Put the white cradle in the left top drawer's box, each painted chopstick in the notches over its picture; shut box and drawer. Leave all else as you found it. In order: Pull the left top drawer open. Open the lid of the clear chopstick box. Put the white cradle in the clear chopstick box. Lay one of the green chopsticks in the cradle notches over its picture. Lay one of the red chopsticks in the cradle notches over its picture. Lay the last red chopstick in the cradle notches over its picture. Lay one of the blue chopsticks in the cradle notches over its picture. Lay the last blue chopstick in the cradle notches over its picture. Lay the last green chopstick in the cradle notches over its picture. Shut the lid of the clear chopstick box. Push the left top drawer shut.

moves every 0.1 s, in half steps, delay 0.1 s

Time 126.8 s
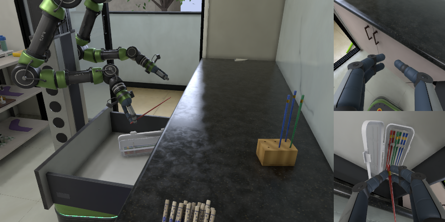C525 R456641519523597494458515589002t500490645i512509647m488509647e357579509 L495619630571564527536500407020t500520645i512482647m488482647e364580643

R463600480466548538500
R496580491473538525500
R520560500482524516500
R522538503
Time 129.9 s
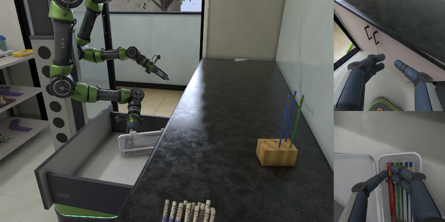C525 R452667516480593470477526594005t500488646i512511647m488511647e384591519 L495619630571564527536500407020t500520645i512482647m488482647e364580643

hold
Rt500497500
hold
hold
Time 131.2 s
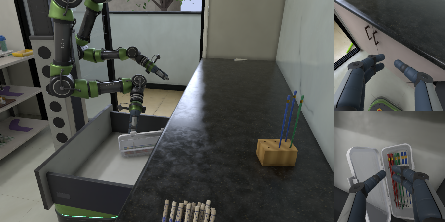C525 R461648519489598481494518598012t500485646i512514647m488514647e386591521 L495619630571564527536500407020t500520645i512482647m488482647e364580643

R603410489538562447500
R603412479540560446500
R604412469541558445500
R602414460543558444500
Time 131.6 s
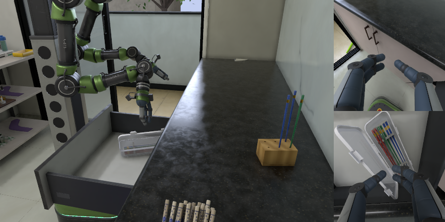C525 R481631518519598505533488594012t500485646i512514647m488514647e392592526 L496619630571564527536500407020t500520645i512482647m488482647e364580643

R603416451543556444500
R605418443545554442500
R606420432543552441500
R608420424545550440500
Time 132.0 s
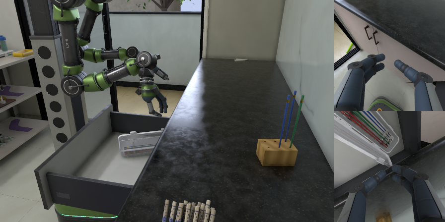C525 R497619511549586516549458576012t500485646i512514647m488514647e399593527 L496619630571564527536500407020t500520645i512482647m488482647e364580643

R611422414544546438500
R612422406544544435500
R611422398540540433500
R612422393539538434500
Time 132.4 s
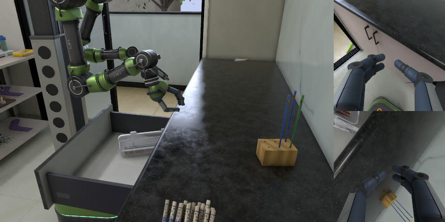C525 R516606497579559518545425548012t500485646i512514647m488514647e407593525 L496619630571564527536500407020t500520645i512482647m488482647e364580643

R612422393537534436500
R615422393535532437500
R616422395539530439500
R619422398545530442500
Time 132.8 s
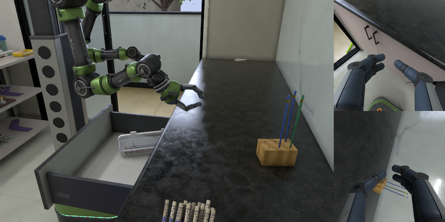C525 R535593479597524510521405523012t500485646i512514647m488514647e417592518 L496619630571564527536500407020t500520645i512482647m488482647e364580643

R617420402554530445500
R616422408563528451500
R609426415571526455500
R599430422577522463500
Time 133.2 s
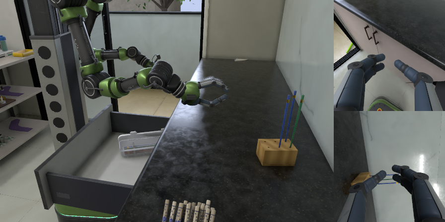C525 R555579462600493496492401491012t500485646i512514647m488514647e430587508 L496619630571565527536500407020t500520645i512482647m488482647e364580643

R588436428581518468500
R579442432584514473500
R573448437587512476500
R567450439587510481500
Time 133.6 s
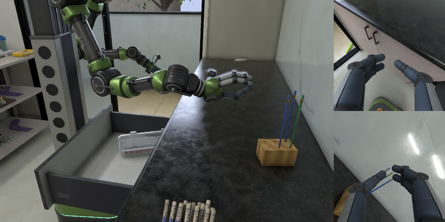C525 R571568448595480477470422445012t500485646i512514647m488514647e442580500 L496619630571564527536500407020t500520645i512482647m488482647e364580643

R560454443589508482500
R557456449588506485500
R552458452588502488500
R548458457586500489500
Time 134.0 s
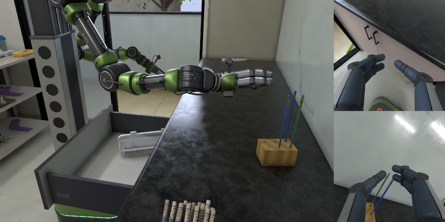C525 R581561439592487464462460416012t500485646i512514647m488514647e452572493 L496619630571564527536500407020t500520645i512482647m488482647e364580643

R540462463577498490500
R532466472563498491500
R521476482545500494500
R510484490525500497500
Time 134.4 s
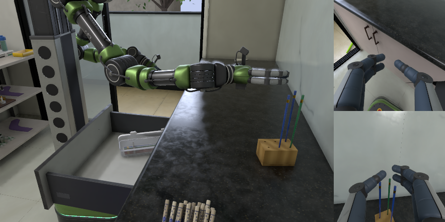C525 R587556433592496462462494408012t500485646i512514647m488514647e458565487 L496619630571564527536500407020t500520645i512482647m488482647e364580643

hold
hold
hold
hold
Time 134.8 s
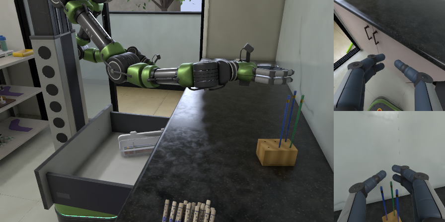C525 R588555432592498462462502408012t500485646i512514647m488514647e459564487 L496619630571564528536500407020t500520645i512482647m488482647e364580643

R498498504
hold
R498498507
hold
R496496505
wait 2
